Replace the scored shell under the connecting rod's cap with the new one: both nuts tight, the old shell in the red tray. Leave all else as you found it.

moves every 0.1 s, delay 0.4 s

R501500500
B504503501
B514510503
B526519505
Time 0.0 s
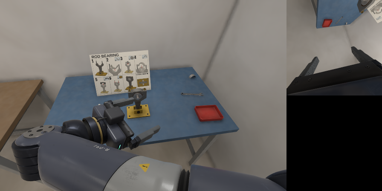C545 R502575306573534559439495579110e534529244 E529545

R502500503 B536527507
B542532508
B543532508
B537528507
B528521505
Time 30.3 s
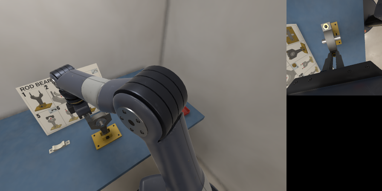C545 R442622331500600500565500424012e508540284 E502545

R502499500499447500500
R502499500499446500500
R502499500500446500500
R502499500500447500500
R502499500500446500500
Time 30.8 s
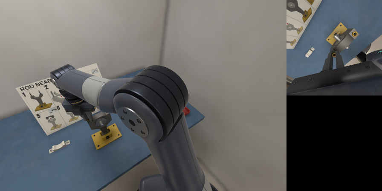C545 R442622331500600500599500514012e509540284 E502545

R502499500500446500500
R502499500500447500500
R502499500500446500500
R502499500500446500500
R502499500500447500500
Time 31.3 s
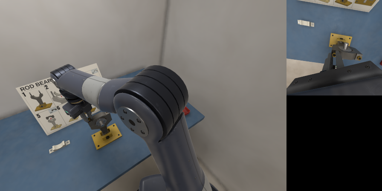C545 R442621331500600500542500591012e509540284 E502545

R502499500500446500500
R502499501500446500500
R502499501500446500500
R502499501500447500500
R502499501500448500500
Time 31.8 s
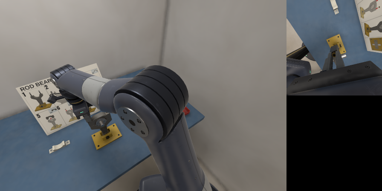C545 R442621331500600500446500584012e509540284 E502545

R502499501500447500500
R502499501500448500500
R502499501500458500500
R502499501500470500510
R502499501500484500509
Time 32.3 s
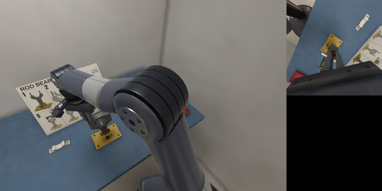C545 R442621331500600500400500500012e509540284 E502545

R501499500500495500500
hold
R501500499500502500500
R501500500500514500500
R501499500501527500500
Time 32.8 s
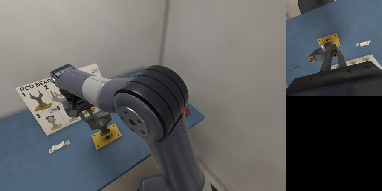C545 R443621332500600500416500445021e509540284 E502545

R501499500501540500500
R501499499500549500500
R501499499500552500500
R501499500500553500500
R501499500501552500500
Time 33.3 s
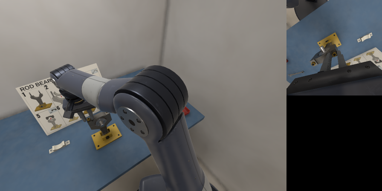C545 R443621331500600500404500471021e508540284 E502545

R501500500501553499500
R501500499500553499500
R501499499500553500500
R501499500501553500500
R501499500501553500500
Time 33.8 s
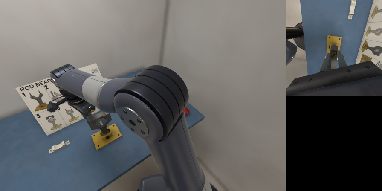C545 R442621332500600501422500563021e509540284 E502545

R501500499500553500500
R502499499500553500500
R502499500500553500500
R501499500501554500500
R501500500501554500500
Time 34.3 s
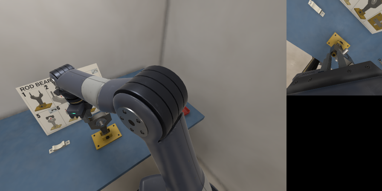C545 R442621331500600500510500599021e508540284 E502545

R501500499500553500500
R501499499500553500500
R501499500501553500500
R501499500501554500500
R501499499500553500500
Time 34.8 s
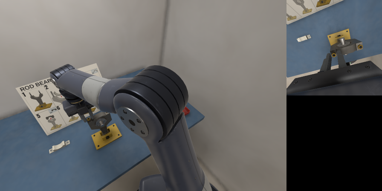C545 R443621332500600500589500545021e509540284 E502545

R501499499500552500500
R501500500501554500500
R501500500501554500500
R501499499500551500500
R501499499500542500500
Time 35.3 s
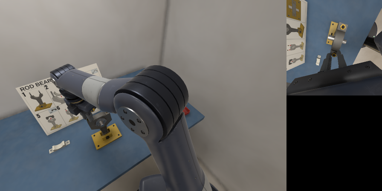C545 R443621331500600500587500451021e509540284 E502545

R501499500500531500488
R501499500500518500500
R501499500500507500500
R501500500501502500500
hold
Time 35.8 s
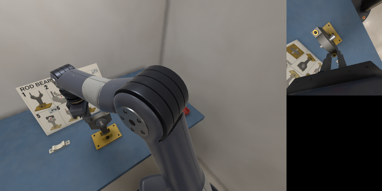C545 R443621331500600500517500401021e509540284 E502545

R501500500500500500496
hold
hold
hold
R501499500500486500500
R501499500500471500500
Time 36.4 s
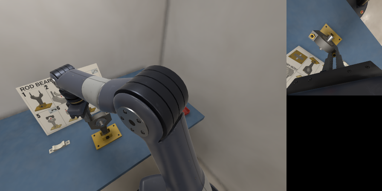C545 R443621331500600500505500400012e508540284 E502545

R501499500500458501500
R501499500499450501500
R501499500499446500500
R501499500500445500500
R501499500500446500500
R501499499499446500500
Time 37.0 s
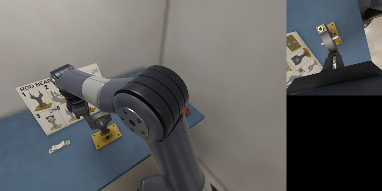C545 R443621331500600500550500414012e509539284 E502545

R501499499499445500500
R502499499499445500500
R502499499499445500500
R502499499499445500500
R502499499500445500500
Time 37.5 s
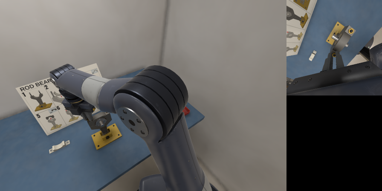C545 R442621331500600500600500497012e508540284 E502545

R502499500500446500500
R502499500499445500500
R503499500499446500500
R503499500500445500500
R503499500500446500500
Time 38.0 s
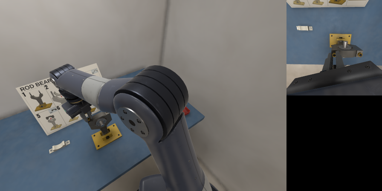C545 R442621331500600501554500584012e509539284 E502545

R503499500500445500500
R503499501500446500500
R502498501500446500500
R502498501500447500500
R502497501500456500500
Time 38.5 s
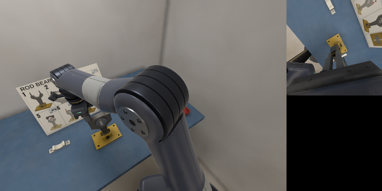C545 R442621331499600500456500590012e509539284 E502545

R502497501500468500500
R502498501501484500500
R501499501501495500500
hold
hold
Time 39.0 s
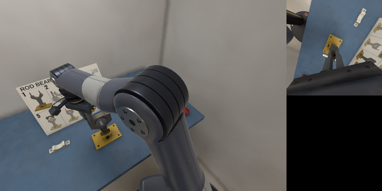C545 R442621331500600499402500521012e509540284 E502545

R502489500500502500500
R502479498500503500500
R504478490500508500500
R505485481500515500500
R507497474501525500500
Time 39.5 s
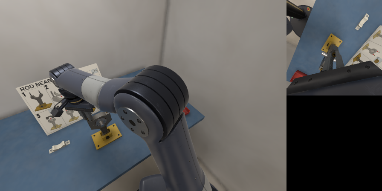C545 R442620331500600500401500511012e509539284 E502545

R509509469500534500500
R510519469500538500500
R509525470500540500500
R508529473500541499500
R507530476500541500500
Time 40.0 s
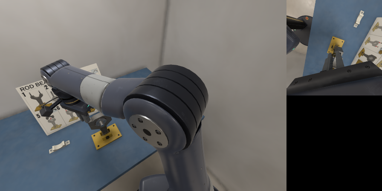C545 R445614323500600501408500540012e513536278 E502545

R506531478500540500500
R507533480500541500500
R506534482500540500500
R506535484500540500500
R505536486500541500500
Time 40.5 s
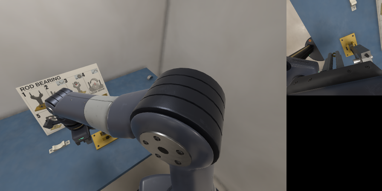C545 R449629308500600500461500592012e516534273 E502545

R504537488501541500500
R504540489501540500500
R504542491500536501500
R503540495500524501500
R502536497500512500500
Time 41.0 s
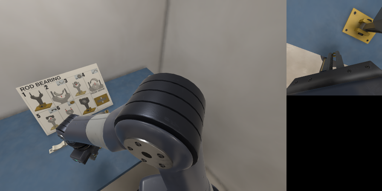C545 R451648299501600500535500594012e511536273 E502545

R501525498500504500500
R501516499
R501509500
R501505500
hold
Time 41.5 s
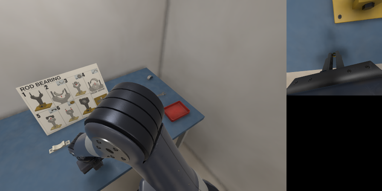C545 R452669296501600500573500568012e499542276 E502545

hold
R501500500
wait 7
R501499500500500500510
hold
hold
hold
R501497500
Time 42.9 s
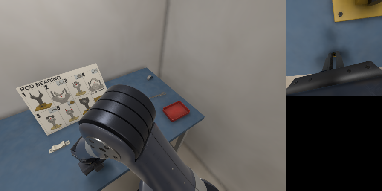C545 R452673296500600500573500568012e496545278 E502545

R500488500501501501500
R500476501501505503500
R499464503502515508500
R498457505504525514500
R497456508504532518500
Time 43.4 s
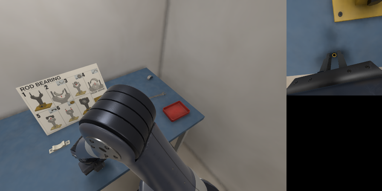C545 R452672296500600500573500568022e496544278 E502545

R498459510501536520500
R498460513499537521500
R499459516497537520500
R502460519493538515500
R504461523490539511500
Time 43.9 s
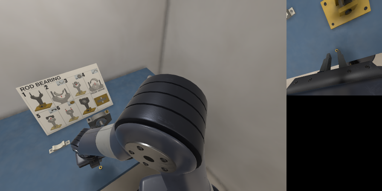C545 R451654298482598508591513540022e514534271 E502545

R505462527488540507500
R507466529487539504500
R508471530485538498500
R510475531483538493500
R511480532483537490500
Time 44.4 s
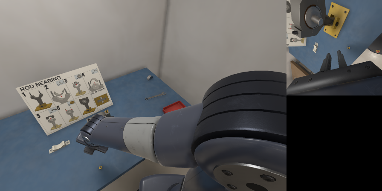C545 R451632307462591520586542471022e533529264 E502545

R511483533484536488500
R512488536486533487500
R511492537489528489500
R510497533493518493500
R507502524497507497500
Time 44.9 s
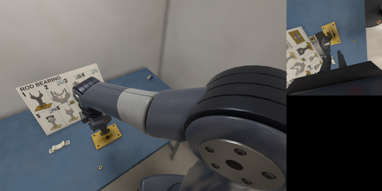C545 R455617324481597514544521413022e530530269 E502545

R505504515
R502505507
R501503502501500500500
R501502501
R501501500
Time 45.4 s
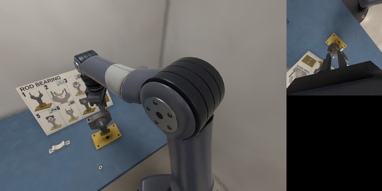C545 R460614341500600500506500400022e519535283 E502545

R501501499
hold
hold
R501500499
R501506499
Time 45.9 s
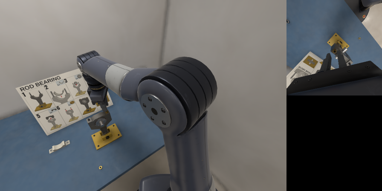C545 R461616343500600500505500400022e518536285 E502545

R501511499
R501512499
R501510499
R501507499
R501505499
hold
